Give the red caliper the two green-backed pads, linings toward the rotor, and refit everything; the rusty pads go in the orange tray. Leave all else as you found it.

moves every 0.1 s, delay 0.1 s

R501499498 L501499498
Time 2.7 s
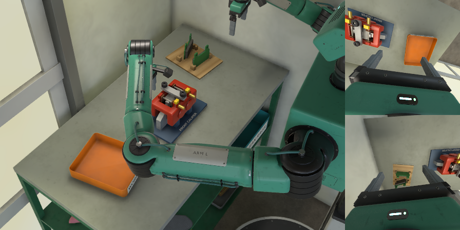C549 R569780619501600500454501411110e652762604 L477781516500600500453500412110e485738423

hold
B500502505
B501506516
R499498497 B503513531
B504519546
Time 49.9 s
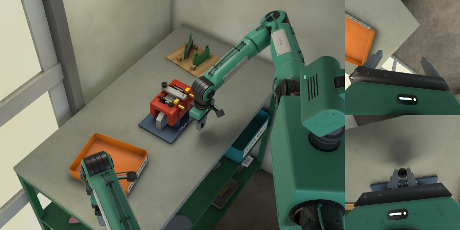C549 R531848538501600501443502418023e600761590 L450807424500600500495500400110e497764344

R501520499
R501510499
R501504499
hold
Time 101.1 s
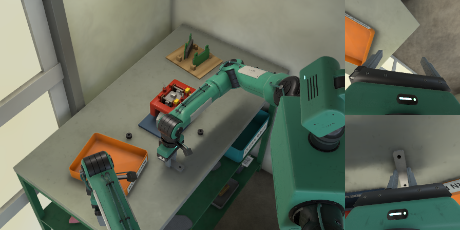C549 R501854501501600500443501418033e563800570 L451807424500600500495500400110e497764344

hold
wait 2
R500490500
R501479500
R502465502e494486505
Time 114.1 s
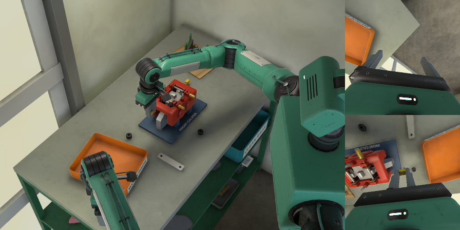C549 R479820530501600501443501418019e557784574 L451807424500600500495500400110e497764344

R485547487
R487546489
R492542493
R497536496
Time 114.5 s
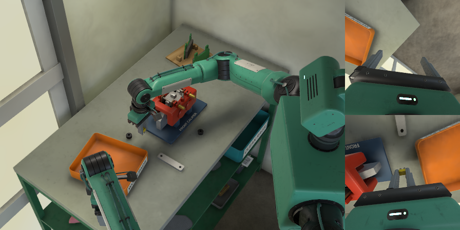C549 R473840525501600501443501418019e554793568 L450807424500600500495500400110e497764344

R501524498
R502512499
R501504499
hold
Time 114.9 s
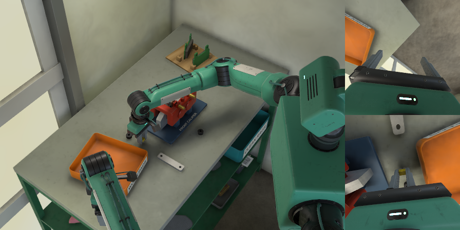C549 R472850525500600501443501418019e554795567 L451807424500600500495500400110e497764344

hold
hold
R500500499500500500516
hold
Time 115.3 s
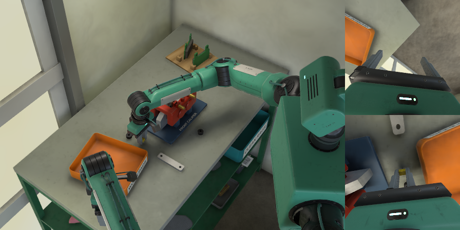C549 R472850525500600501443501418025e554795567 L451807424500600500495500400110e497764344

R501499499
hold
hold
hold
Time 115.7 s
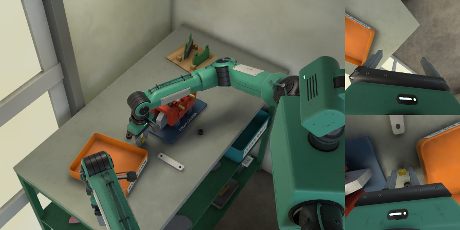C549 R472850525500600501443501418035e554795567 L451807424500600500495500400110e497764344

hold
R501489499
R501477500
R504463502e498485507
R509454505
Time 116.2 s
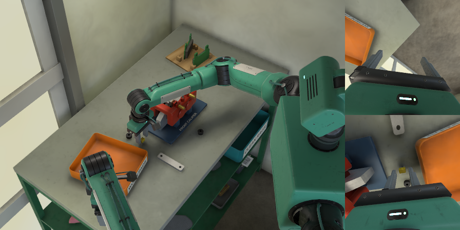C549 R472843525500600501443501418035e554792569 L450807424500600500495500400110e497764344

R516451510
R523453514
R526455516
R527457517500500500494
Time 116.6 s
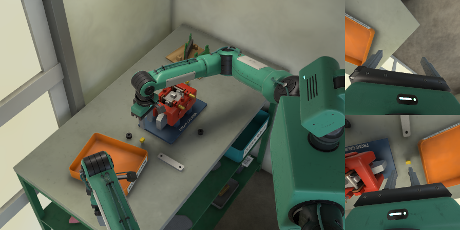C549 R480823530500600501443501418035e560783576 L451807424500600500495500400110e497764344

R529464519
R533474522
R539485526
R542492528
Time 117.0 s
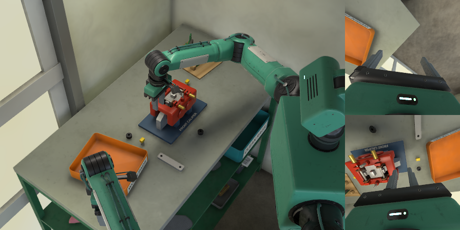C549 R493809539499600501443501418029e575772585 L450807424500600500495500400110e497764344

R544496529
R544499529
R542500529
R539500527
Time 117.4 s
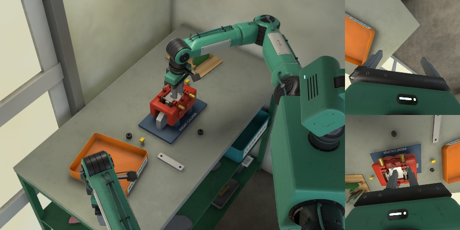C549 R512809552500600501443501418029e599753590 L451807424500600500495500400110e497764344

R530499519
R519499512
R509500505
hold
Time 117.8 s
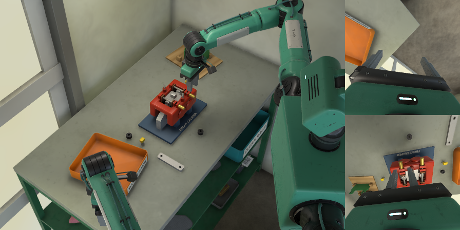C549 R523809560500600501443501418029e610740589 L451807424500600500495500400110e497765344

R501499499
hold
hold
hold
hold
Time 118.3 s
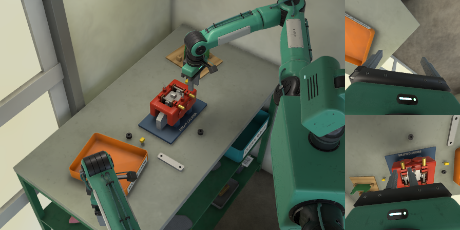C549 R523809560500600501443501418029e610740589 L451807424500600500495500400110e497764344

R501505499
R501513499
R502522498
R502528498
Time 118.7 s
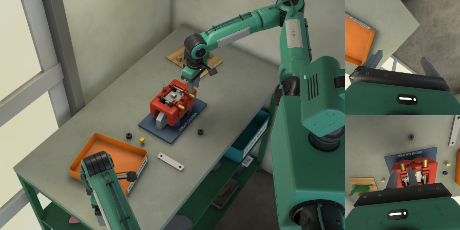C549 R523813560500600501443501418029e610740589 L451807424500600500495500400110e497764344

R502525498
R501517499
R501507499
R501501499
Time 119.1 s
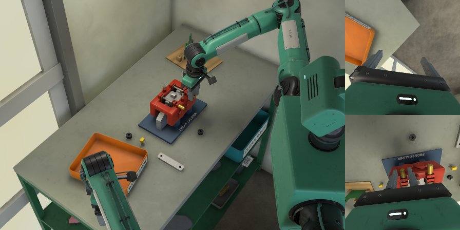C549 R523823560500600501443501418029e608743590 L451807424500600500495500400110e497764344

hold
R501499499500500500471
hold
hold
hold
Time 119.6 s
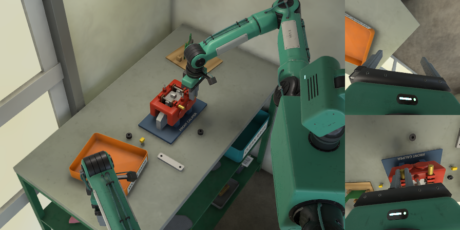C549 R523823560500600501443501418012e607743590 L451807424500600500495500400110e497764344

hold
hold
R505499496
R510499493
R518499488
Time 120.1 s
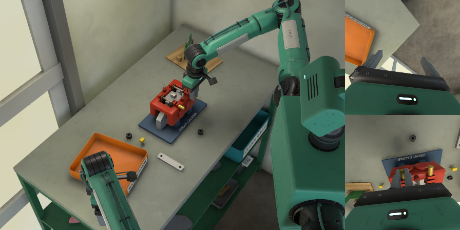C549 R524823559500600501443501418012e608742590 L450807424500600500495500400110e497764344

R525499483e512491498
R528499480e512489497
R527499481
R521499485
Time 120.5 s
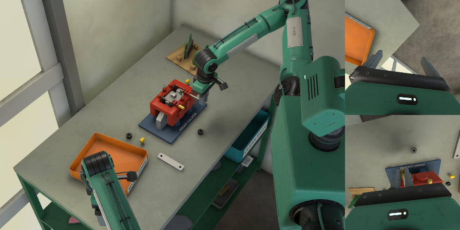C549 R536823551500600501443501418012e614735588 L451807424500600500495500400110e497764344

R514498489
R508499494
hold
hold
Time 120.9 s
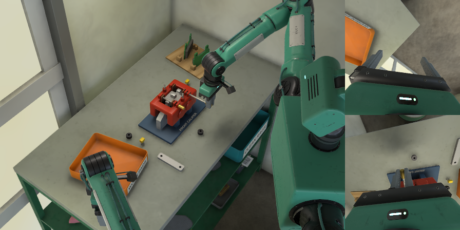C549 R540823548500600501443501418012e616732587 L451807424500600500495500400110e497764344

R501498499500500500517
hold
hold
hold
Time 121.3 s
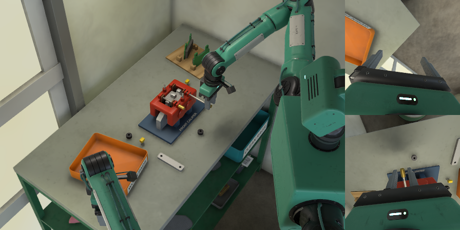C549 R540823548500600501443501418029e616732587 L451807424500600500495500400110e497764344

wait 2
R501495499
R501490499
R501487499
R499487499
R488487497
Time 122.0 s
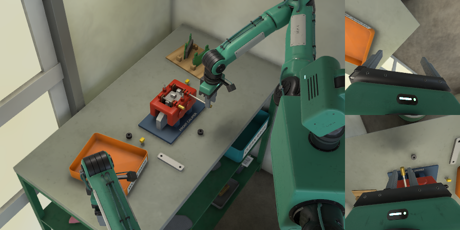C549 R540819548500600501443501418029e617731587 L451807424500600500495500400110e497764344

R476488496
R466493494
R460498492
R460501492
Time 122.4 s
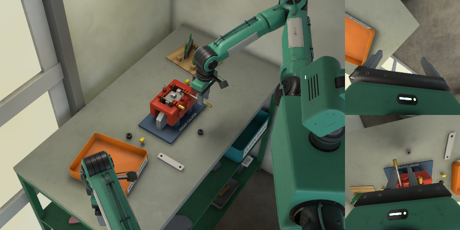C549 R528816546500600501443501418029e605746590 L451807424500600500495500400110e497764344

R464503492
R475502494
R484502496
R493506498
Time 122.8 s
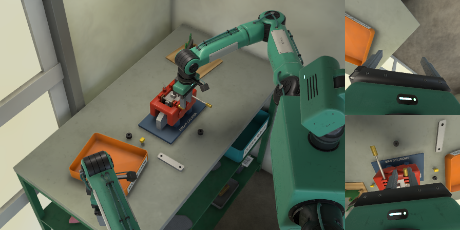C549 R515817544501600501443501418029e595759590 L450808424500600500495500400110e497764344

R499510499
R501512499
R501512499
R501507499
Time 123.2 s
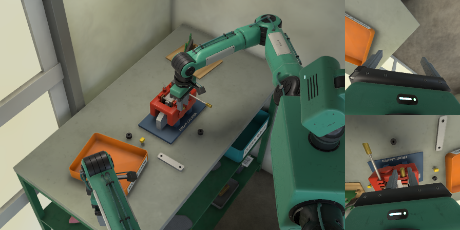C549 R512822544500600501443501418029e593762589 L451807424500600500495500400110e497764344

hold
hold
R501499499500500500471
R501499499
hold
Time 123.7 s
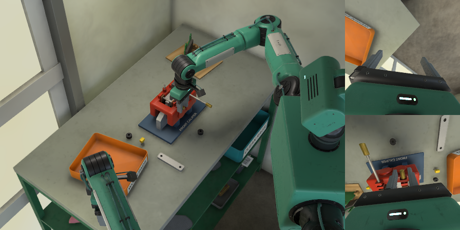C549 R512823544500600501443501418018e593762589 L451807424500600500495500400110e497764344

hold
hold
hold
R505498496
R510498493
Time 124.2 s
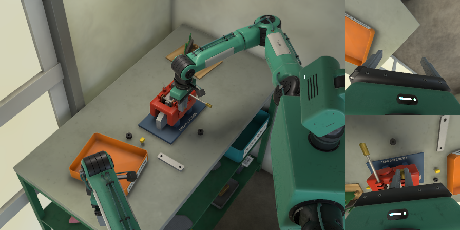C549 R513823544500600501443501418012e593762589 L450807424500600500495500400110e497764344

R517499487
R524499483
R528499480
R528499481
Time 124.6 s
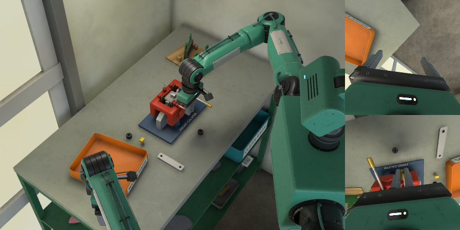C549 R522823537500600501443501418012e597757590 L451807424500600500495500400110e497764344

R521498485
R514499490
R508499495
hold
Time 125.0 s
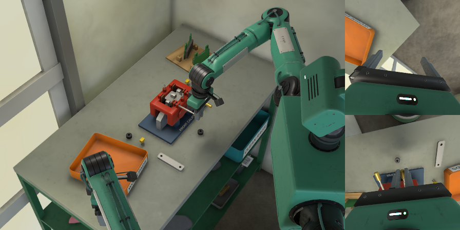C549 R529823533500600501443501418012e599754590 L451807424500600500495500400110e497764344

hold
hold
R501499499500500500516
hold
hold
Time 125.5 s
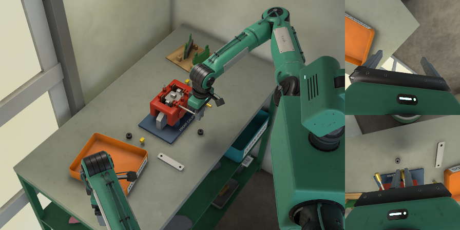C549 R529823533501600501443501418018e600754590 L451807424500600500495500400110e497764344

hold
hold
hold
R501488499
R500477500
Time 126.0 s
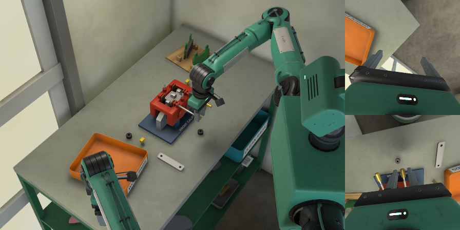C549 R529821533501600501443501418028e600754590 L450807424500600500495500400110e497764344

R497478503
R493484508
R486483517
R479479524
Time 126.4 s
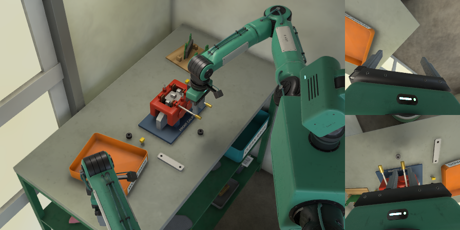C549 R526814535501600501443501418028e600752590 L451807424500600500495500400110e497764344

R474482529
R473489532
R473495532
R475499529
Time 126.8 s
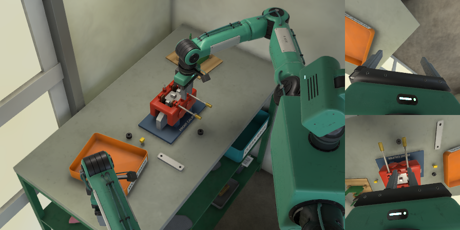C549 R513808551501600500443501418028e597756590 L451807424500600500495500400110e497764344

R478500526
R481500522
R487500515
R493499508
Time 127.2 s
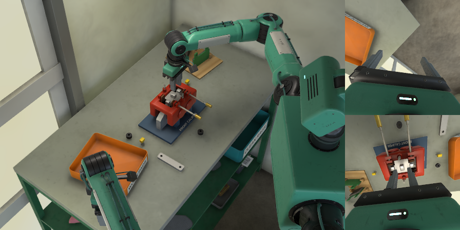C549 R505808560501600500443501418028e593760590 L450807424500600500495500400110e497764344

R497499503
hold
hold
hold
hold
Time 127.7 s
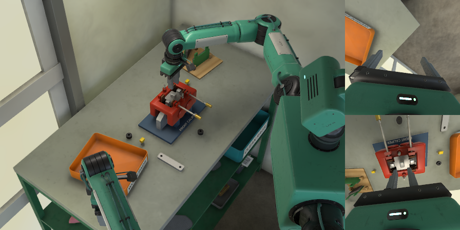C549 R503809562501600501443501418028e591761589 L451807424500600500495500400110e497764344

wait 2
R501502499
R501508500
R501515500
R501521500
R501524500
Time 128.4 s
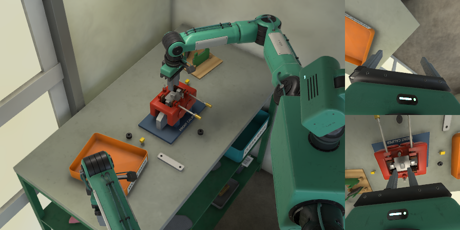C549 R503813562501600501443501418028e592762589 L451807424500600500495500400110e497764344

R501523500
R501517499
R501510499
R501504499
